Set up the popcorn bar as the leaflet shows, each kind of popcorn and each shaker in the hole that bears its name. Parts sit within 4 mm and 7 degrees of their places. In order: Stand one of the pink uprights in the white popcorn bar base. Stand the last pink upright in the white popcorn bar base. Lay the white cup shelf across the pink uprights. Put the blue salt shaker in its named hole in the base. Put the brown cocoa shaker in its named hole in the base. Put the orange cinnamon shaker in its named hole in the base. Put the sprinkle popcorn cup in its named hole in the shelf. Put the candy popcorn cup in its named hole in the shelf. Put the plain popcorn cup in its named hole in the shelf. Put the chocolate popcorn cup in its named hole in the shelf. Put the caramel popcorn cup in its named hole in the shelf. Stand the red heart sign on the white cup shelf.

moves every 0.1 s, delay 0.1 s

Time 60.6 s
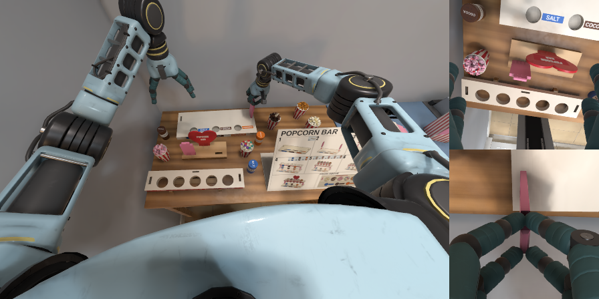C562 R535638395495597525401498488000t518494631i519507631m481508631r481492630e574564316 L453594355500600499597500523112t519566631i519434631m481434631r481566631e425567289 E487562

Rt500505498i500492497m500492497r500508498
Rt500505498i500492497r500506498
Rt500506497i500491496m500493496r500507497
Rt500507497i500489495m500491495r500509496
Rm500490495
Rt500504498i500492496m500493497r500506497
Rt500496500i500501499m500502500r500497500
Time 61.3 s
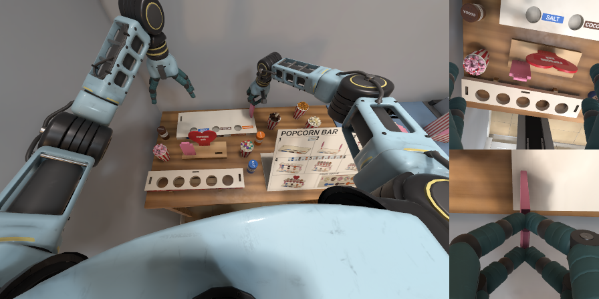C562 R535638395495597525401498488000t519495630i519507631m481506630r481495630e574564316 L453594355500600500597500523112t519566631i519434631m481434631r481566631e424567289 E487562

R500498498t500489501i500509501m500509501r500490501
R500497499t500489501i500510501m500510501r500489501
R499491499
R499484498t500497500
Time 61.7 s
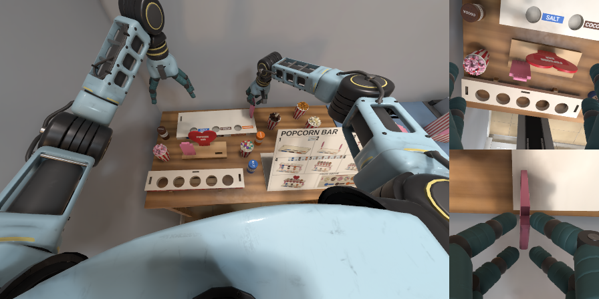C562 R535638395495597525401498488013t519485631i519514631m481514631r481486631e574564316 L453594355500600500597500523112t519566631i519434631m481434631r481566631e424567289 E487562

R499474498
R500465498
R499457498
R500453498
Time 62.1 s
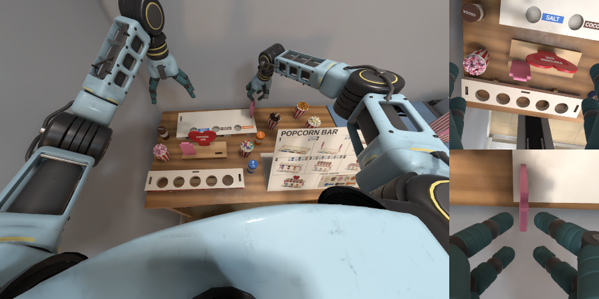C562 R535629395495597526401498488017t519483631i519517631m481517631r481483631e576561316 L453594355500600499597500523112t519566631i519434631m481434631r481566631e424567289 E487562

R499455498
R499460498
R500472499
hold
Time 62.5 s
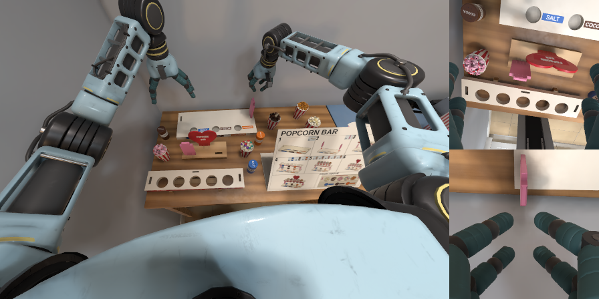C562 R535616395495597526401498488017t519483631i519517631m481517631r481483631e579555316 L453594355500600499597500523112t519566631i519434631m481434631r481566631e424567289 E487562

hold
R499497498
hold
R499499498
hold
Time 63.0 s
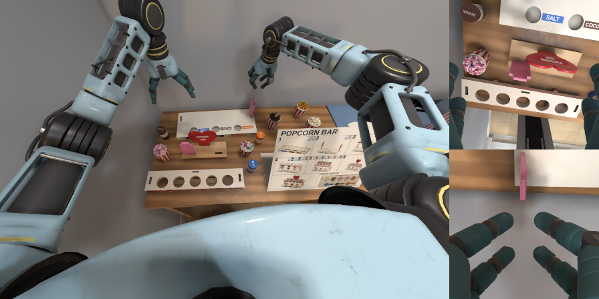C562 R535613395495597525401498488017t519483631i519517631m481517631r481483631e579554316 L453594355500600499597500523112t519566631i519434631m481434631r481566631e424567289 E487562

B501496497
B503488489
B505477479
B507466470
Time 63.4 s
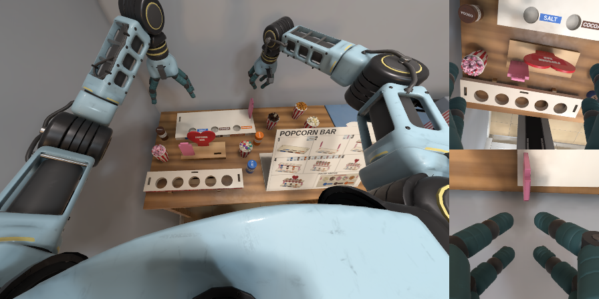C562 R536613395495597526401498488017t519483631i519517631m481517631r481483631e581554317 L454594355500600500597500523112t519566631i519434631m481434631r481566631e426567290 E487562

B508457462
B509450456
B510445451
B510443449
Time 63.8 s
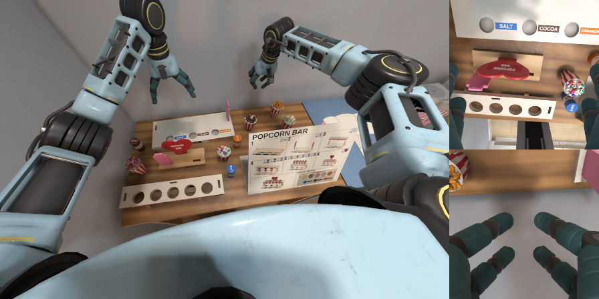C563 R536614395495597525401498488017t519483631i519517631m481517631r481483631e584554315 L453594355500600499597500523112t519566631i519434631m481434631r481566631e429567292 E487562

B510443449
B510446452
B509450456
B508457461
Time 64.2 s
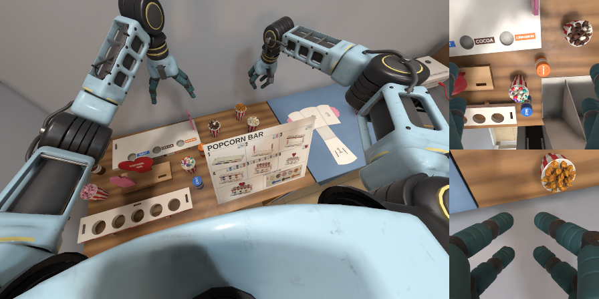C563 R535614395495597525401498488017t519483631i519517631m481517631r481483631e582554315 L453594354500600499597501523112t519566631i519434631m481434631r481566631e427567291 E487562

B507465469
B505476478
B503487488
hold
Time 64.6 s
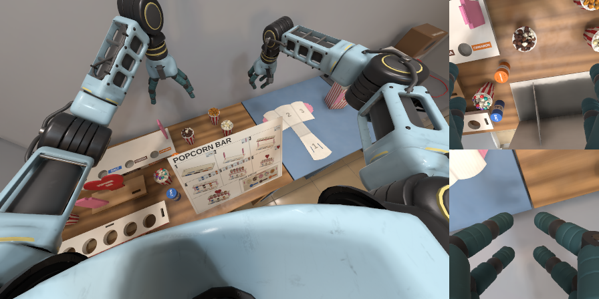C563 R534614395494597525401497488017t519483631i519517631m481517631r481483631e577554315 L452594354499600499597501523112t519566631i519434631m481434631r481566631e422567288 E487562

hold
hold
hold
hold
